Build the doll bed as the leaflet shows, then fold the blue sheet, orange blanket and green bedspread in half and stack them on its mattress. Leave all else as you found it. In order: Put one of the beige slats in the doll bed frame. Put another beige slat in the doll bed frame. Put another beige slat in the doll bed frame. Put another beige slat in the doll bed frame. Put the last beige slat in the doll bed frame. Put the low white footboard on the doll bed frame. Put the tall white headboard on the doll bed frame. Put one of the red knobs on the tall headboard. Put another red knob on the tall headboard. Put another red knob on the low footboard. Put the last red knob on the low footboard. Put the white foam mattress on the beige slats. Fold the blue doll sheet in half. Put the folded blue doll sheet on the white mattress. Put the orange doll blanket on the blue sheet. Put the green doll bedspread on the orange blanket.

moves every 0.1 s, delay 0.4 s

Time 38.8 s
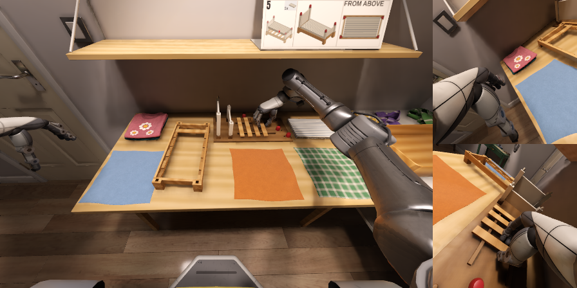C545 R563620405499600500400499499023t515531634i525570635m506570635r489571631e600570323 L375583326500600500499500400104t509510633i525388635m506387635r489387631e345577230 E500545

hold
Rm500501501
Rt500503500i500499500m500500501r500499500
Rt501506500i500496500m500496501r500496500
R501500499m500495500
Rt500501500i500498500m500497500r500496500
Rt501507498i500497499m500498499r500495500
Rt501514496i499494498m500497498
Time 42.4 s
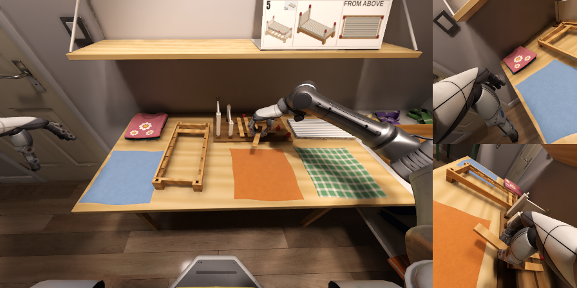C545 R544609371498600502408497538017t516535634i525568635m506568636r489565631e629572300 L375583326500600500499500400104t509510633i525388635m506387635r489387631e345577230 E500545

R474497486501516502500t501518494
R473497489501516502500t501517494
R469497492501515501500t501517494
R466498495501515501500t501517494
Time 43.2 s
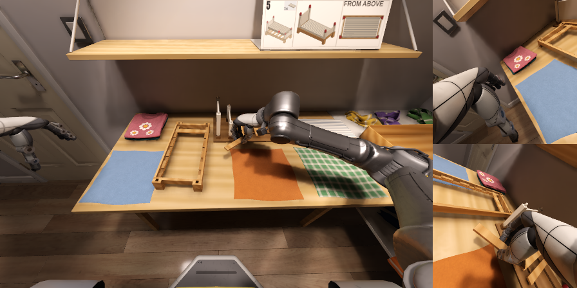C545 R520606361496600506436493576017t516535634i525568635m506568636r488565631e616584308 L375583326500600500499500400104t509510633i525388635m506387635r489387631e345577230 E500545

R462499498502515500500t500518495e450505521
R462499498502515501500t500518494e450503518
R463500500502515501500t500518494e449503514
R464500503502515500500t500518494e448501512
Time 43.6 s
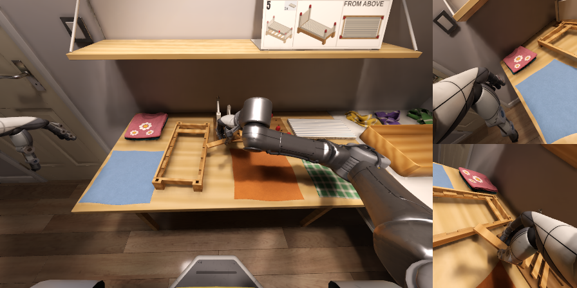C545 R504606361496600509456490589017t516535634i525568635m506568636r488565631e596590318 L375583326500600500499500400104t509510633i525388635m506387635r489387631e345577230 E500545

R465500509502513500500t500518494e451497510
R467501516503512500500t500517494
R471503521503510499500t500517494
R475504522503509499500t500517494
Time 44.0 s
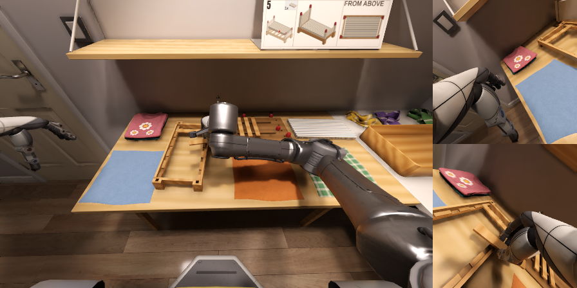C545 R487606362498599512478488597017t516535634i525568635m506568636r488565631e574591325 L376583326500600500499500400104t509510633i525388635m506387635r489387631e346577230 E500545

R482505518503506499500t500518495e477487505
R489505512502504500500t500517495e489483506
R495504507t500517495e496489504
R499503502t500518494
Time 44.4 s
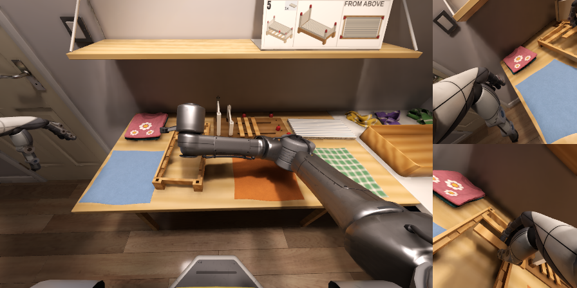C545 R473607370501599515496485599017t516535634i525568635m506568636r488565631e556588328 L376583326500600500499500400104t509510633i525388635m506387635r489387631e346577230 E500545

Rt500518494
R501500499t500518494
Rt500517494
Rt500517494
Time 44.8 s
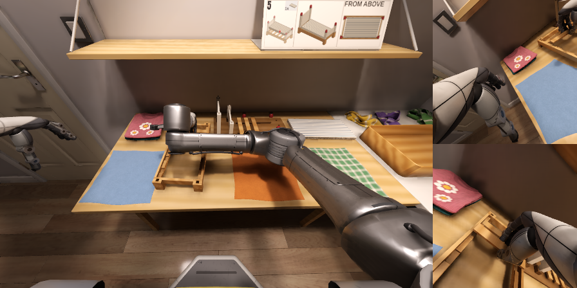C545 R468610375503599517501483599017t516535634i525568635m506568636r488565631e553584329 L376583326500600500499500400104t509510633i525388635m506387635r489387631e346577230 E500545

R501499499501500500500t500517494
R501499499501500499500t500517495
R502500498501500498500t499517495
R501501498502499498500t499517495
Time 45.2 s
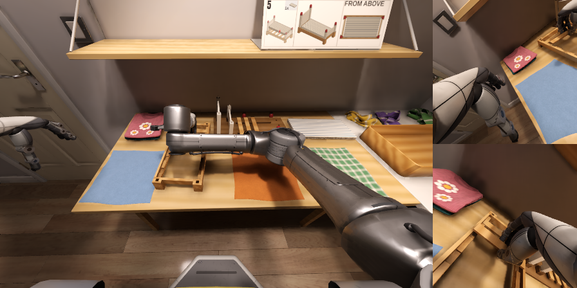C545 R468610375503599517501483599017t516535634i525568635m506568636r488565631e553584329 L376583326500600500499500400104t509510633i525388635m506387635r489387631e346577230 E500545

R501501498502499498500t499518495
R501502498t499518495
R501504498t499518494
R501505499t499518494
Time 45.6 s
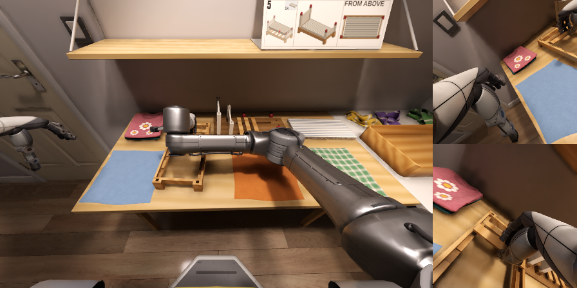C545 R468611374505598519500481598017t516534634i525568635m506567635r488565631e553584329 L376583326500600500499500400104t509510633i525388635m506387635r489387631e346577230 E500545

R501504499t499518494
R501504499t499517494
R501504499500500500500t499517494
R501502499499500500500t499517494
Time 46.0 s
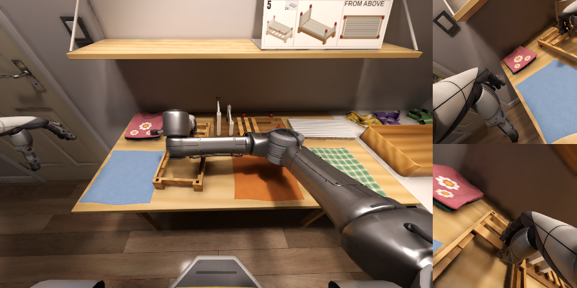C545 R468612374506598520499480598017t516535634i525568635m506568636r488565631e553585329 L376583326500600500499500400104t509510633i525388635m506387635r489387631e346577230 E500545

R501501499t499517494
R501500499497500500500t499517495
R501501499495500500500t499517495
R501501500495500500500t499517495e499494502
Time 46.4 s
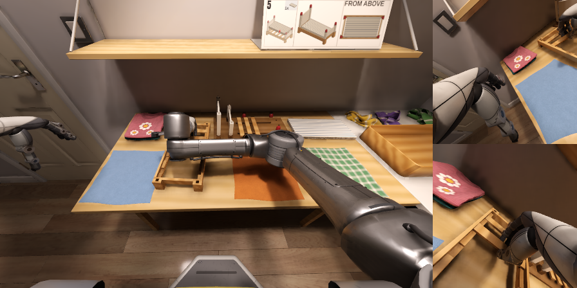C545 R468614374506598519499481598017t516535634i525568635m506568635r488565631e553586329 L376583326500600500499500400104t509510633i525388635m506387635r489387631e346577230 E500545

R501500500496500501500t499517494e500489504
Rt499517494
R501499499499500500500t499517495
Rt499517495
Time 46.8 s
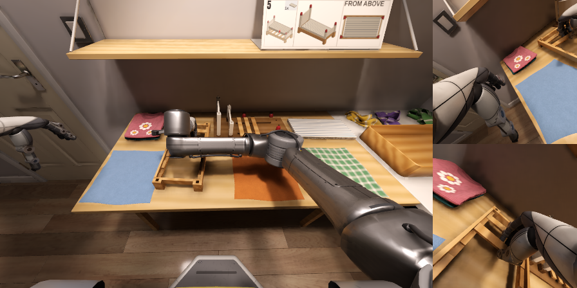C545 R468615374506599513499487599017t516535634i525568635m506568636r488564631e553585329 L376583326500600500499500400104t509510633i525388635m506387635r489387631e346577230 E500545

Rt498517495
Rt498517495
R501499499502500500500t498517495
R501499499503501500500t498517495
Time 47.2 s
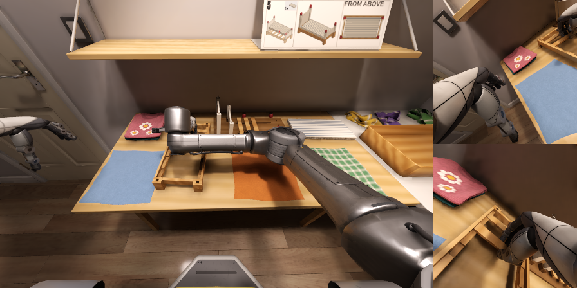C545 R468615374506599511499489599017t516535634i525568635m506568636r488564631e553583330 L376583326500600500499500400104t509510633i525388635m506387635r489387631e346577230 E500545

R501499500503501500500t498517494
R501499500503501500500t498517494
R501500500501501499500t498517494
R500501499t498517495
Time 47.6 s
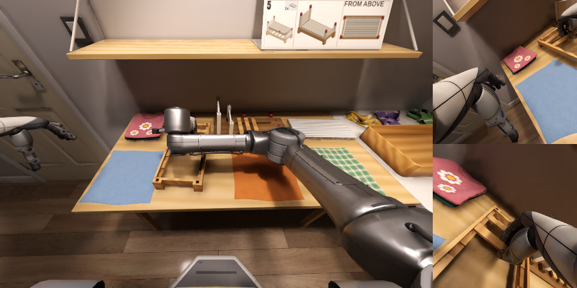C545 R468615374506599513500487599017t516534634i525568635m506568636r488564631e553583330 L376583326500600500499500400104t509510633i525388635m506387635r489387631e346577230 E500545

R500501499498500499500t498517495e497496501
R501501499498500499500t498517495e498491503
R501499499499500499500t498517495
R501499499t498517495
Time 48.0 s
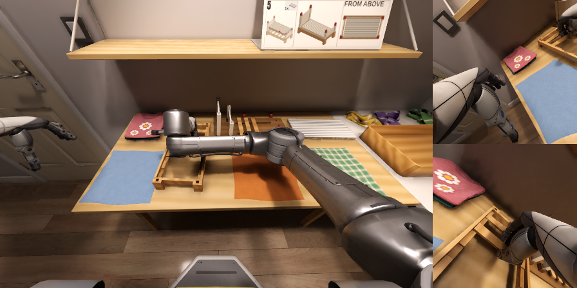C545 R468615374507599515501485599017t516534634i525568635m506568635r488564631e552583329 L376583326500600500499500400104t509510633i525388635m506387635r489387631e346577230 E500545

Rt498517495
Rt498517495
Rt498513496i499493498m500495498
Rt499504499i500498499m500498499r501500500
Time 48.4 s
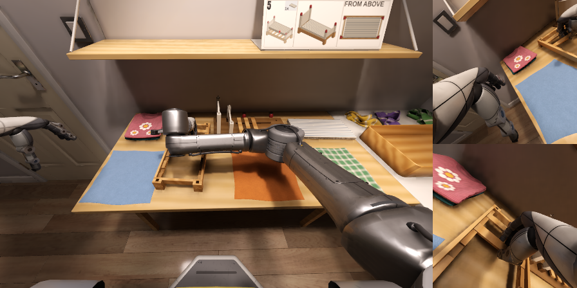C545 R468616374509599513501487599017t516534634i525568635m506568635r488564631e552581330 L376583326500600500499500400104t509510633i525388635m506387635r489387631e346577230 E500545

Rt500499500i500501500m500501500r500501500
hold
Rt500499500i500501500m500501500r499501500
Rt500499500i500501500m500501500r500502500
Rt500497500i500503500m500503500r500503500
Rr500503500
Rr500503500
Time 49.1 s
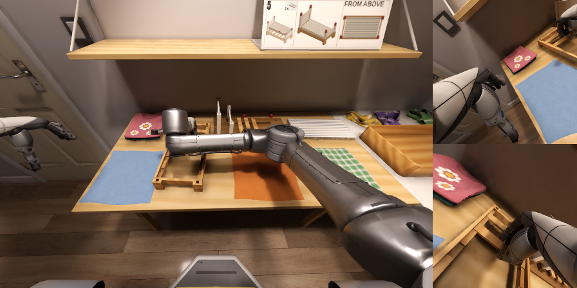C545 R468616374509599513501487599021t516533634i525570635m506569636r489565630e552581330 L376583326500600500499500400104t509510633i525388635m506387635r489387631e346577230 E500545

Ri500499500r500504501
hold
Rr500503501
R501498499
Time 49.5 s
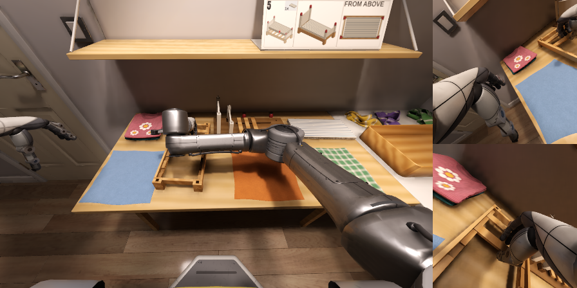C545 R468616374508599513501487599026t515530634i525572635m506572636r488568630e552581330 L376583326500600500499500400104t509510633i525388635m506387635r489387631e346577230 E500545

R501497499
R501496499
R501493499
R501491499
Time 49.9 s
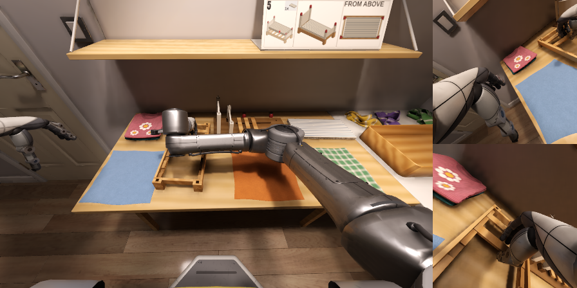C545 R468616374508599513501487599026t515530634i525571635m506572636r488572632e552581330 L376583326500600500499500400104t509510633i525388635m506387635r489387631e346577230 E500545

R500489499
R500488499
R501492499
hold
